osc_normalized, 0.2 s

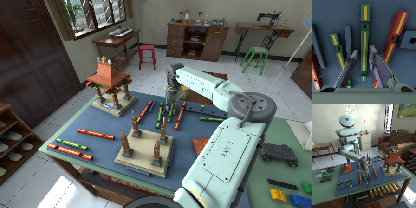R 798 -127 31, 0 0 -100, -27 -96 0, 28. Base. Camera 240 -5 567, 75 -4 -66, -6 -100 0

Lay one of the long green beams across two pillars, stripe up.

[0.000, 0.000, -0.002, -0.001, -0.013, 0.000, 1.00, 0.000, 0.000, 0.000]
